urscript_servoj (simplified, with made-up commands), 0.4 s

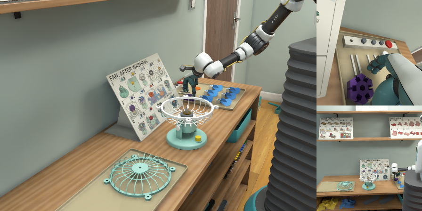R joints -9 37 84 2 -87 109, 276 -574 46, 0 0 -100, -29 -96 0, 76, tips 15 2 124, 24 92 125, 6 92 125, -10 40 66, -21 39 60. Torso joints 455. Base. Camera 1295 485 627, -55 -73 -41, -79 61 -2
servoj([-0.1560, 0.6454, 1.4729, 0.0290, -1.5184, 1.8945])
rq_move(54)
set_thumb([0.015, 0.002, 0.124])
set_index([0.024, 0.092, 0.125])
set_middle([0.006, 0.092, 0.125])
set_ring([-0.010, 0.040, 0.066])
set_little([-0.021, 0.039, 0.060])
set_torso([0.455])
set_base([0.000, 0.000, 0.0000])

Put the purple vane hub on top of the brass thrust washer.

servoj([-0.1271, 0.5993, 1.3907, -0.0196, -1.4583, 1.8847])
set_thumb([0.015, 0.001, 0.124])
set_ring([-0.010, 0.040, 0.067])
set_base([0.000, 0.000, 0.0001])
